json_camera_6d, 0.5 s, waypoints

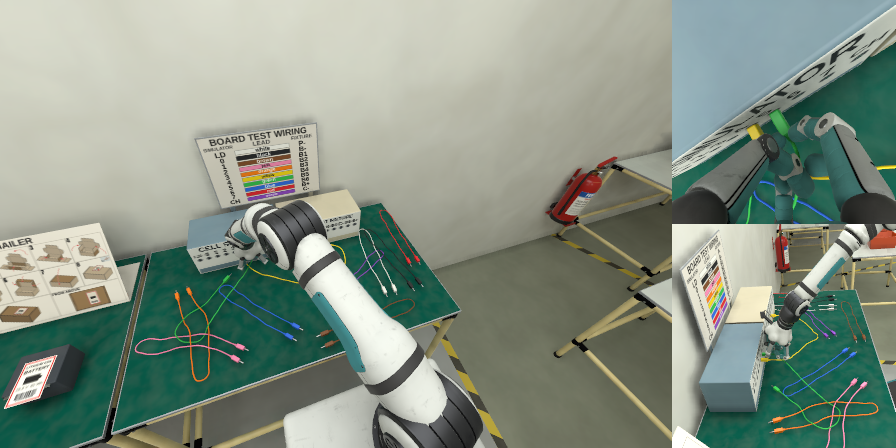R -331 109 1047, -16 31 94, 28 92 -26, 39, tips 0 28 100, 10 7 140, 16 22 109, -16 22 108, -10 4 141. Base. Camera 1731, 0 -73 -68
{"arm": {"position": [-0.331, 0.109, 1.047], "rotation": [0.946, -0.224, 0.233, 0.283, 0.922, -0.263], "gripper": 0.039, "thumb": [0.000, 0.028, 0.100], "index": [0.010, 0.007, 0.140], "middle": [0.016, 0.022, 0.109], "ring": [-0.016, 0.022, 0.108], "little": [-0.010, 0.004, 0.141]}, "base": [0.000, 0.000, 0.000]}

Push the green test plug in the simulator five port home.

{"arm": {"position": [-0.327, 0.116, 1.042], "rotation": [0.946, -0.223, 0.234, 0.282, 0.924, -0.257], "gripper": 0.039, "thumb": [0.000, 0.029, 0.100], "index": [0.000, -0.002, 0.137], "middle": [0.016, 0.022, 0.109], "ring": [-0.016, 0.022, 0.108], "little": [0.001, -0.002, 0.137]}, "base": [0.000, 0.000, 0.000]}
